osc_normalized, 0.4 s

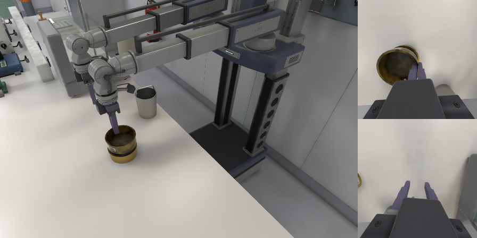R 801 -47 86, -1 0 -100, -14 -99 0, 40. L 801 187 86, 0 0 -100, 0 -100 0, 2. Camera 965 823 680, -43 -62 -66, -82 57 1

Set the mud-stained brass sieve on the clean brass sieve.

[0.001, -0.001, -0.007, 0.000, 0.000, 0.000, 0.00, 0.005, -0.007, -0.012, 0.000, 0.000, 0.000, 1.00]
